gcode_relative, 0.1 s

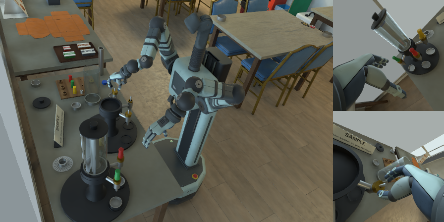R 464 -136 983, 0 0 -100, 60 -80 0, 35, tips 13 16 104, 20 64 105, 5 64 105, -8 34 55. L 502 400 1140, 0 -1 -100, -100 -6 0, 81, tips 13 10 103, 18 -89 104, 3 -89 105, -11 -90 102. Base. Camera 918 996 1939, -45 -60 -66, -87 47 16

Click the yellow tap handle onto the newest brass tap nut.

T1 G91 G1 X9.0 Y-11.4 Z15.2 A0.0 B0.1 C3.1 S29.4
T1 M100 (thumb) 0.2 5.6 -1.2
T1 M100 (index) -0.5 -2.7 -1.2
T1 M100 (middle) 0.0 -2.7 -1.3
T1 M100 (ring) 0.0 0.0 -2.1
